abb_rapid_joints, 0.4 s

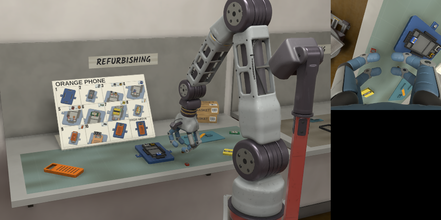R joints 49 8 136 0 25 -16, 578 -303 63, 13 -15 -98, 83 -52 20, 21, tips 18 -18 130, 18 18 130, -18 18 130, -18 -18 130. Torso joints 293. Base. Camera 436 1169 661, 14 -95 -29, -99 -14 1
MoveAbsJ [49.0,7.6,136.1,0.0,24.5,-16.4], vmax, fine, tool0;
g_MoveTo 20.9;
Set_thumb [18.4,-18.4,130.2];
Set_index [18.4,18.5,130.2];
Set_middle [-18.4,18.2,130.4];
Set_ring [-18.4,-18.0,130.4];
Set_torso [292.8];
Set_base [0.0,0.0,0.0];

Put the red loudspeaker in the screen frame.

MoveAbsJ [52.1,6.9,140.5,0.3,23.3,3.1], vmax, fine, tool0;
g_MoveTo 21.0;
Set_thumb [18.4,-19.2,130.1];
Set_index [18.4,18.3,130.3];
Set_middle [-18.4,18.3,130.3];
Set_ring [-18.4,-18.1,130.3];
Set_base [-0.1,-0.1,0.0];
